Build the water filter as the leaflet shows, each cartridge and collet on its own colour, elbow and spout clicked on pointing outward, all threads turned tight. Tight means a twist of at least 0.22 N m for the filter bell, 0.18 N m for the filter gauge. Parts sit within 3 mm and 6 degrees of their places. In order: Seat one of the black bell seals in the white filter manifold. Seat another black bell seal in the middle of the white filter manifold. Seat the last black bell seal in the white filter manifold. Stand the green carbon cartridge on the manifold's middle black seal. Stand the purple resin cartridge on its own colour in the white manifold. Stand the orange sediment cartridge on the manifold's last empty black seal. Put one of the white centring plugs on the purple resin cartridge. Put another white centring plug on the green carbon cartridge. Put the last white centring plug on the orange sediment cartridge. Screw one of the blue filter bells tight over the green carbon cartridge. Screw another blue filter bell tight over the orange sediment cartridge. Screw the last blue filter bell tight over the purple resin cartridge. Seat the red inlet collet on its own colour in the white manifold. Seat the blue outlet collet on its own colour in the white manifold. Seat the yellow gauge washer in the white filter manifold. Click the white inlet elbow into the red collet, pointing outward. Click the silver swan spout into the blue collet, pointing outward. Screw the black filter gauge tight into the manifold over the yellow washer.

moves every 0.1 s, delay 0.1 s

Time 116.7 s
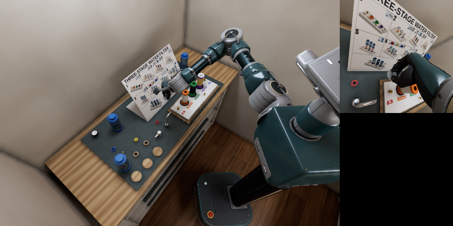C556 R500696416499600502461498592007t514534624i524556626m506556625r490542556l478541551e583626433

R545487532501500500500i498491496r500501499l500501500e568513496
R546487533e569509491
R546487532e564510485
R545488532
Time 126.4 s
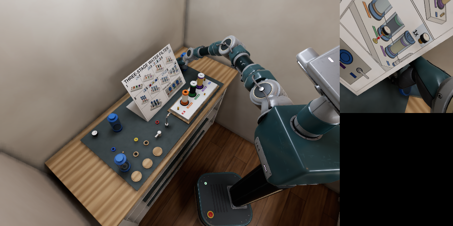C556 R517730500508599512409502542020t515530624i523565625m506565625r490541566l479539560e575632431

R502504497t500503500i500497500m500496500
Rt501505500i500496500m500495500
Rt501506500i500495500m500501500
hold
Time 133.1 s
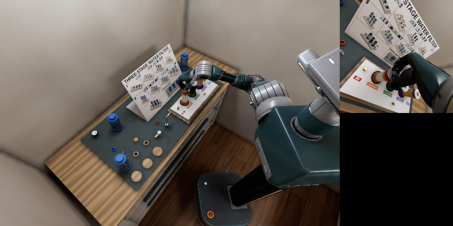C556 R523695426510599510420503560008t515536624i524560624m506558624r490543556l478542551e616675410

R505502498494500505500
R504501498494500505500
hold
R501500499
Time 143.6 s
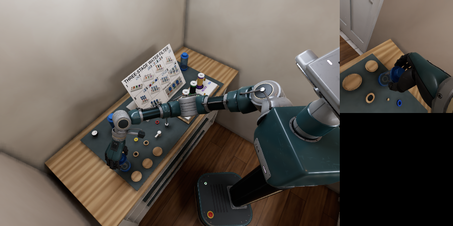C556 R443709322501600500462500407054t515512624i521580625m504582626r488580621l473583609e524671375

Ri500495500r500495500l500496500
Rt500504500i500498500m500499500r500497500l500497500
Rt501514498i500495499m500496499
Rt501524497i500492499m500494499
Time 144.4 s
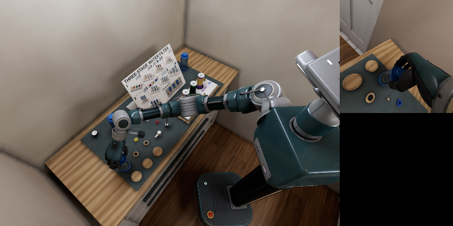C556 R443709322501600500462500407049t516516624i521577625m504581625r487576622l472577609e524671375

R503471501r500495499
R506457505
R512450513500499500500
R520453522500498500500t499523496
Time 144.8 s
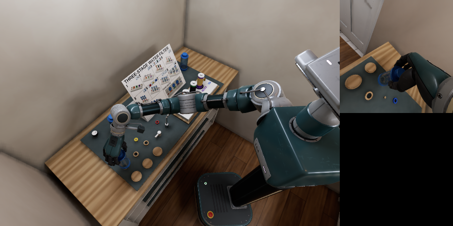C556 R444697324501600500462500407048t516515624i521577626m504581625r487574621l472575609e523669377

R527462532500498500500
R532474539500497500500
R535483543500497500500
R537488544500497500500
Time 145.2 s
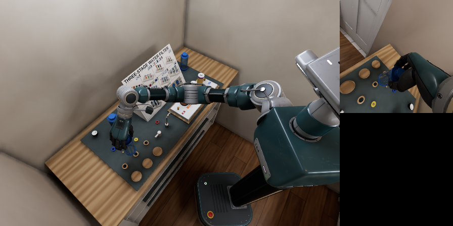C556 R455683337500600500466500406049t516515625i521576626m504581625r487574621l472575609e527666389

R537489544500497499500
R537489544500497499500
R537490544500497499500t499524495i500488498r501496499
R537490545501497500500
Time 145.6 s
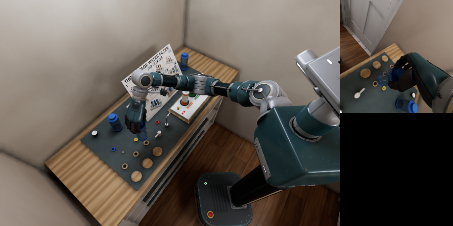C556 R469679355500600499469500405049t516515625i521576626m504581625r487574621l472575609e540665403

R537490545501497500500
R537489545500497500500
R537489544500497499500
R537489544500497499500
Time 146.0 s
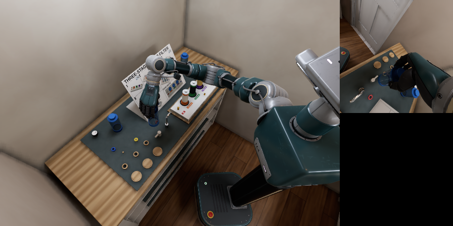C556 R483675373500600500473500404049t515515625i521576626m504581625r487575621l472575609e555660416

R537490544
R537490544500498500500
R537489544501497500500
R537489544501497499500
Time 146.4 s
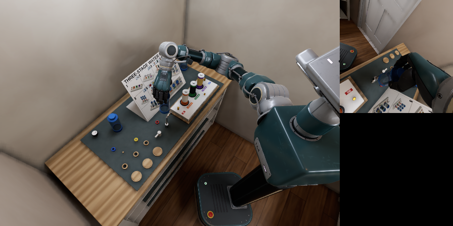C556 R497671391500600499476499403049t515515625i521576626m504581625r487575621l472575609e572652426

R537490545500497499500e528500503
R537490545500497499500e528497503
R537489545e528491504
R538489544501498499500e526490503
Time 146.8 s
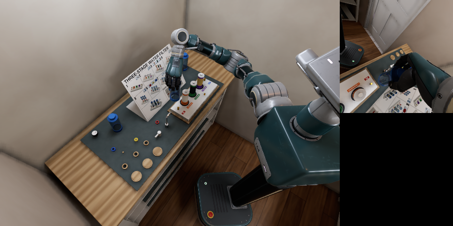C556 R511666410500600499481499402049t515515624i521576626m504581625r487575621l472575609e585651428

R538490545501497499500e523488503
R538490545500497499500e521489502
R536491543500497500500e521484503
R533493540e521476504
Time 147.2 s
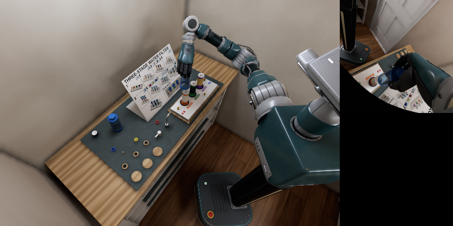C556 R525662427500600499485499401049t515515624i521576626m504581625r487575621l472575609e594647429

R530496536501498499500t498524495e520471504
R526508529e517482501
R520520522501499499500e513496498
R511524512
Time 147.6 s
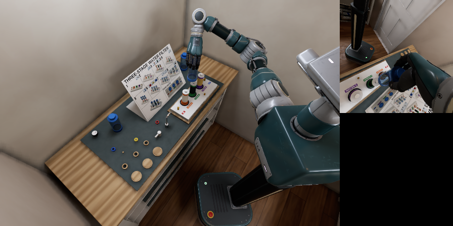C556 R536663441500600499487499401049t514515624i521576626m504581625r487575621l472575609e603638430

R505519504
R501510499
hold
hold
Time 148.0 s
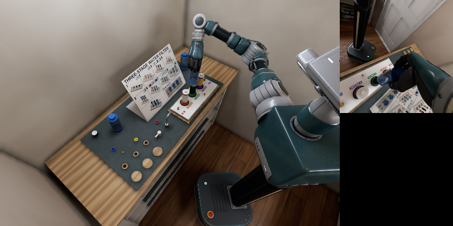C556 R538670443501600500488500401048t514515624i521576626m504581625r487575621l472575609e605640429

hold
hold
hold
Rt501524495m501492498r501496499
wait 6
R503503497
R506509495
R506520496
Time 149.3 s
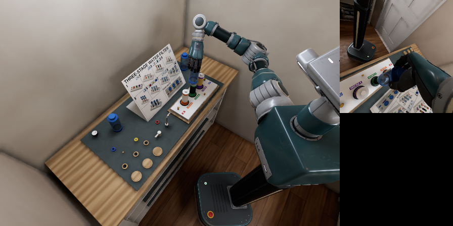C556 R538671443501600500487500401049t515515624i521576626m504581625r488575621l472575609e605640429

R503528498
R501534499e503502499
R500535499e503501499
R501535498e502505498
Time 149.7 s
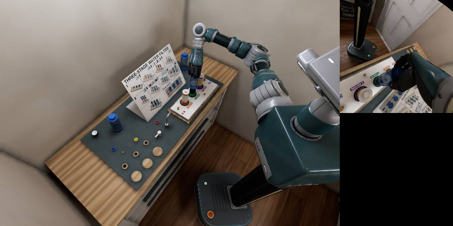C556 R540682443501600500488500401049t515515624i521576626m504581625r488575621l472575609e608642428

R501533498500500501500e498514497
R500526498
R500518499
R500508499
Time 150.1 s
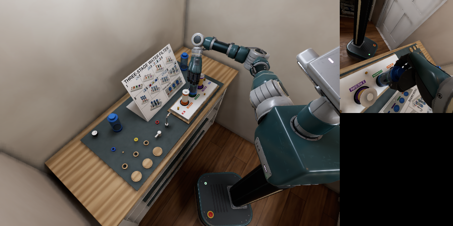C556 R540695443501600500488500401049t515515624i521576626m504581625r488575621l472575609e609646427

Rt502524496i499488498
hold
hold
hold
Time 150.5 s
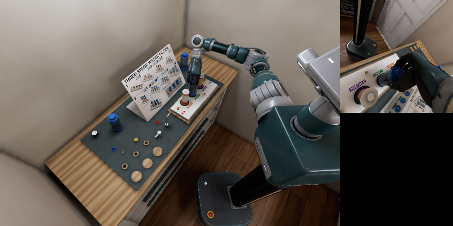C556 R540696443500600500488500401049t516515625i521576626m504581625r488575621l472575609e608646427

R501501499
R501503500
R501504500
R500502499
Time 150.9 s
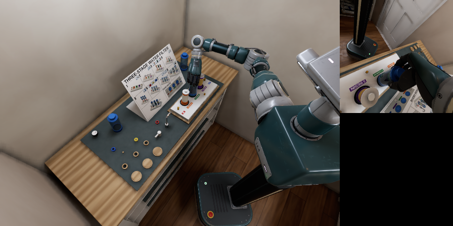C556 R540697443500600500488500401049t516515625i521576626m504581625r488575621l472575609e608647427

R500501498
hold
hold
Rt502535490i499482496m500489498r501495500
R501500498500503500500t503542486i499478494m500487497r501494499
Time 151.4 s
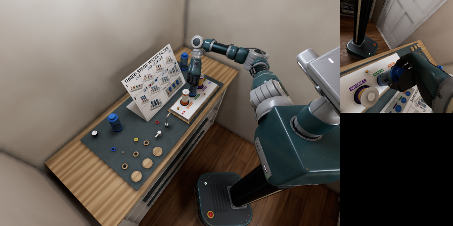C556 R540698443500600500488500401048t516515625i521576626m504581625r488575621l472575609e608647427

R501500497500521500500t503544485i499476494m500485497
R500500496500542500500r501493499l500498500
R500500495500554500500t502543485m501485497e536536473
R499501495500557500500
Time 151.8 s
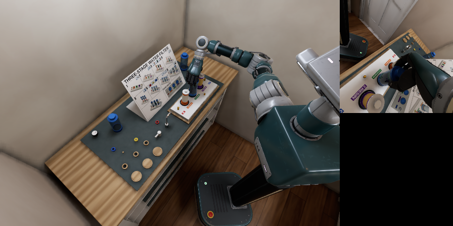C556 R539698442501600500453501412047t516516625i520576625m504581625r488575622l472574609e614651424

R498501496500557500500
R497501496500557500500e527531466
R497501497499557500500e520531466
R497501498499558500500
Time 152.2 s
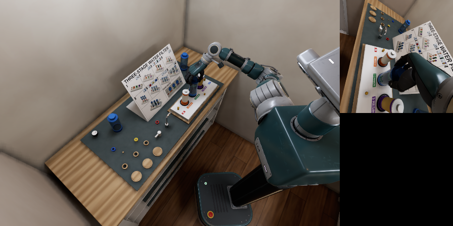C556 R538698441501600500405501469047t516516625i520576625m504581625r487575622l472573609e627663412

R497501499500558500500e511519477
R497501500500557499500
R497501500500557499500e489523487
R497502501500557499500
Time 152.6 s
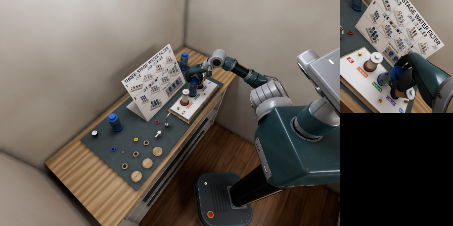C556 R536698441501600500410501544047t516517625i520577626m504581625r487575622l472573609e632672402

R498502502500558500500
R499502502500558499500t500533491i500481496m500488498r501494499e464515509
R500502503499558499500t500511498i500493499m500496499r500498500e458510515
R500502503499554499500t500499500i500501500m500501500r500501500l500501500
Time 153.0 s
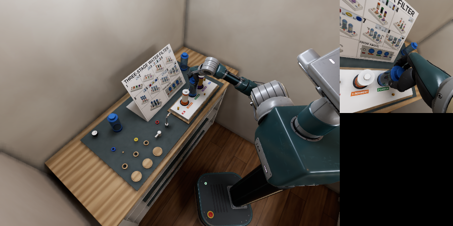C556 R535698443500600500468500595047t516516625i521577626m504581626r488575622l472573609e621681401

R501502501500536499500t500499500r500502500l500502500
R501501499500514499500t500499500i499502500m500502500r500503500l500503500
R502496498500496499500t500499500i499502500m500502500r500503500l500503500
R502489498499487500500t500495500i499505500m500506500r500506500l500507500
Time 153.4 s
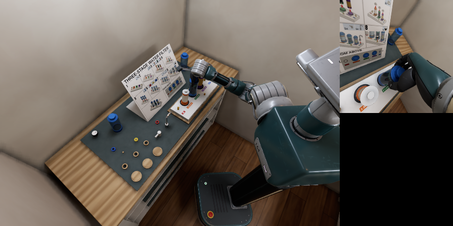C556 R535698443500600500507500600053t516513625i521579626m504583625r487578622l472575609e609683404

R505485498500483500500t499490500i500510500m500509500r500509500l500513500
R509485499500480500500t499504500i501498500m500497500r500498500l500503500e522492499
R508491500500469500500t499506500i501497500m500492500e532490494
R505496500500456500500t499505500i500492500m500488500r500495500l500497500e537489491
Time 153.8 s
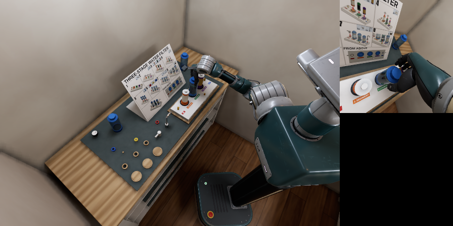C556 R537693443501600500482500598060t515510625i521584626m504587626r487582622l472583610e614681404

R502499500500449501500t500504500m500495500r500498500l500499500e536487491
R501499500500447501500t500506499i500497499l500499500
R500499500500446501500t500510498i500496499m500499499
R500500499500446501500t500511498i500495499m500498499
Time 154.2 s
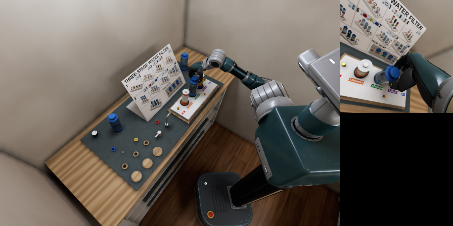C556 R538692443501600499423501564046t515517624i521578625m504579626r487578622l472580610e628676402

R499500499500447501500t500497501i500500501m500498500
R499500499500447501500t500494501
R500500499500446501500
R500500499500446501500m500498500
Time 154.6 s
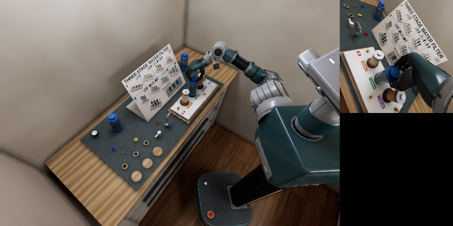C556 R538692444501600500400501496045t515518624i521578626m504579625r487578622l472580610e630668407

R499500498500446500500
R499501498500446500500
R500500498500446500500
R500500499500446500500m501498500
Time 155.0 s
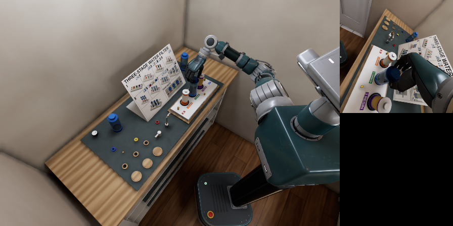C556 R538693444500600500429500430046t515517624i521578626m504578625r487578622l472580610e620661417

R500499499501447500500i500499499
R500499499501447501500t500503500i500495499m500499500r500497500l500499500e464467522
R501499499501447501500t500508500i500490499r500491500l500493500e467458521
R501500499500450500500t500512500i500488500r500488500l500489500
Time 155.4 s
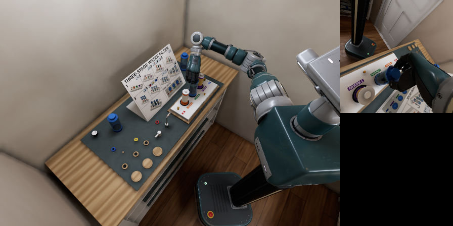C556 R538693444500600500494500400043t515518624i521575625m504577626r487577622l472579610e606650426

R500500499500467500500t500511500i500501500r500487500l500489500
R500501499500486500500t500499500i500499500m500499500r500497500l500498500
R501501499t500505498i500498499m500497499r500502500
Rt500508498i500493499m500495499l500502500
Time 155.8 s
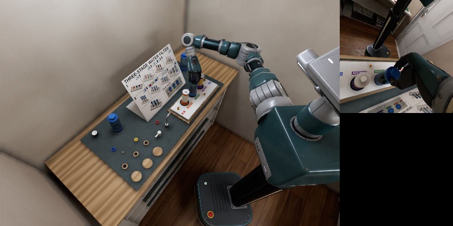C556 R538692444501600500533500406035t516524625i521572625m504577626r487565622l472569610e598640430

Rt500510498m500495499r500501500l500499500
Rt500511498i500494499
Rt500512498i500494499m500498500r500498500l501498500
R501501498500512500500t501513497i500493499m500498500
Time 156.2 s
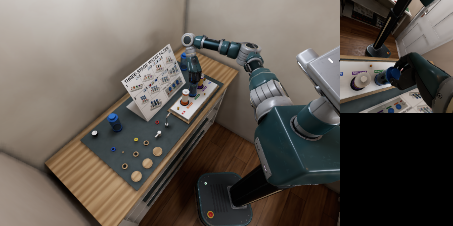C556 R538692444501600500533500406031t515525624i521570625m504572624r487568622l472570610e598640430

R501501498500533500500t501514497i500492499m500498500l500498500e519516493
R501501498500551500500t501516496i499490498m500497499r500498500
R501501498500558500500t502517496e537530483
R500501498500559501500t502518495i499489497m500496499l500499500
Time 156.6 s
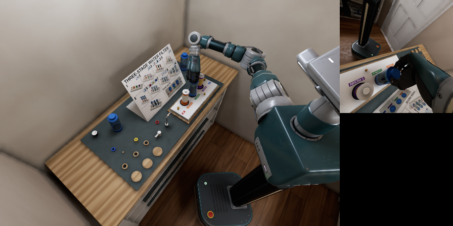C556 R538692444501600500487500401029t514526624i521569626m504571625r487566622l472568610e604646428

R500501499500559501500t503519495i499488497e542528475
R500501499500559500500t503520494i499487497m500495499
R500501500500559500500e533533468
R500502500501559500500t503522493i499485496
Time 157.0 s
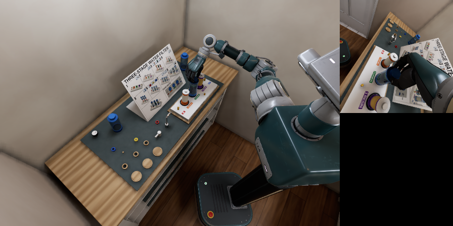C556 R538692443501600500421501439028t515527624i521570626m504571625r487565622l472567610e620657419

R500502500501560500500
R500502501501560500500t503523493i499484496m501494499e521519473
R500502501500559500500t503525492i499483495l500499500
R501502501500559500500
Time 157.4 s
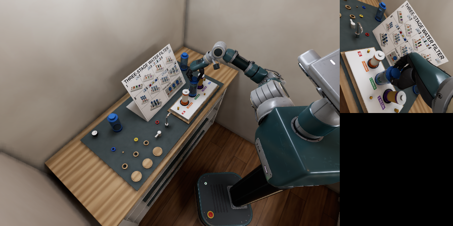C556 R538692443501600500401501514028t516527624i521570626m504570625r487565622l472567610e630667407

R501502501500559499500t502527491i499481495m500493498r500499500e492518490
R501502501501559499500
R501502501500558499500t502528489i499479494m500492497
R501503502500557499500t501516496i499489498m500496499e468507515
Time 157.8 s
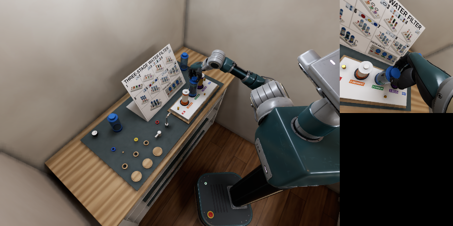C556 R537692443500600500440500580028t517527624i522570626m504570625r487564622l472566610e628674403

R502503502500558499500t500502500i500499500m501500500r500501500
R502502501500549499500t500499500i500502500m500502500r500502500l500501500
R502502500500529499500i500503500m500503500r500503500l500502500e477503508
R502502500500500500500t499500499i499504500m500503500r500503500l500503500
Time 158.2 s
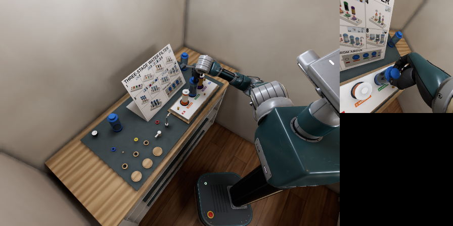C556 R537692443500600500507500600032t517524625i522570625m504571625r487566622l472567610e612677409

R502501500500472500500t499499499i499505500m500503500r500503500l500504500
R502501499500454500500t498492499i499510500m500507500r500511500l500511500
R502500499500446500500t497492500i500511500m500505500r500511500l500512500e543488486
R501499499500445501500t497493500i500511500m500503500l501509499
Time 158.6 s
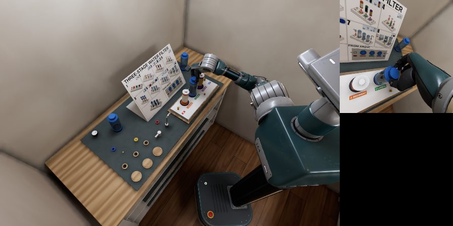C556 R538693443501600500466501594041t517519624i521575625m504576625r487573622l472574610e620675407

R500498499500444501500t499498500i500504500
R499498499500444502500i500497500
R499498499500445502500t500501500
R499498499500445502500i500496500m500498500e495492511
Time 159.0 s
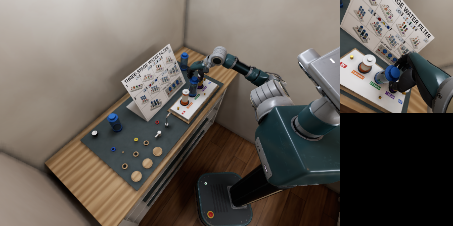C556 R538693443502600499410502544049t515515624i521580625m504579625r487578622l473580609e632668405

R500498499500445502500l500499500e482499514
R499499499500444502500
R499499499500444501500m500498500
R499499499501444500500m500499500
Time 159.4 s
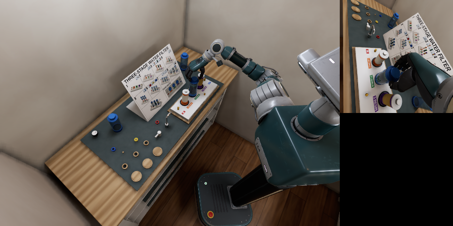C556 R538693443501600500404500470047t515516624i521578625m504577625r487578622l473580609e628665410

R499499499501445501500m500500501
R499499498500445501500m500501500e465470529
R500500498500445500500
R500500499501445500500
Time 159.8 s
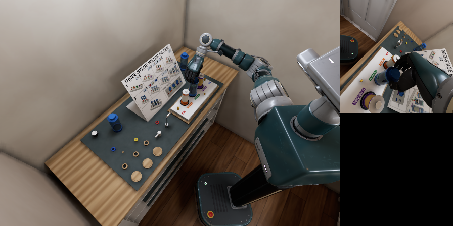C556 R538692443500600500451500413047t515516624i521578625m504577625r487578622l473580609e615657421

R500500499500445500500e461467520
R500499499500445500500
R500499498500445500500
R500499499500445501500t500505500i500495500m500495500r500494500l500494500e470469510
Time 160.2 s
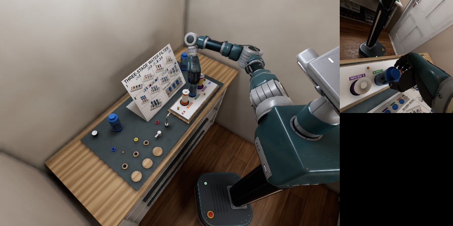C556 R538693444501600500525500403047t515516624i521578625m504578625r487578622l473580609e600644429

R500499499500445501500t500510500i500490500m500490500r500489500l500488500e474467508
R501499498500454500500t500511500i500489500m500488500r500487500l500487500e482471505
R501499498500474500500t500510500i500489500m500488500r500487499l500488500
Rt500503500i500498500m500497500r500496499l500498500
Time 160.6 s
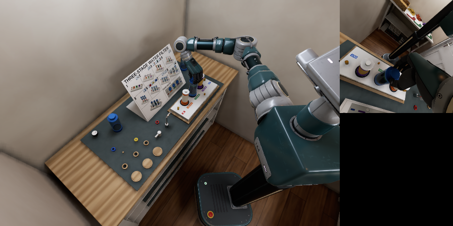C556 R537692443501600500580499440031t516523624i521570626m504568625r487567622l473568609e591632432

Rt500519494i500491497m500498498
Rt502534487i499484494m501494496
Rt502534486i499483494m501493496
Rt503535485i499480493m501491496
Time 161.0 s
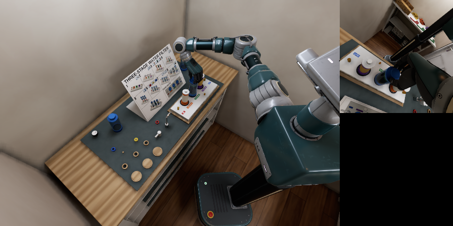C556 R537693444501600500582499442028t516526624i521569625m504568625r487565621l473567609e590631432

R502499498500503500500t503536485i499478493m501489496
R502499498500520500500t503535485
R502499498500541500500
R502499498500554500500
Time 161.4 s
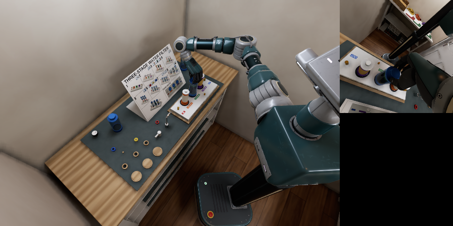C556 R537693444501600500571499430027t516527624i521569625m504569625r487565621l473567609e591632432

R502499498500558500500
R502499498500558500500
R502499498500558500500
R501499498500558500500e540530482
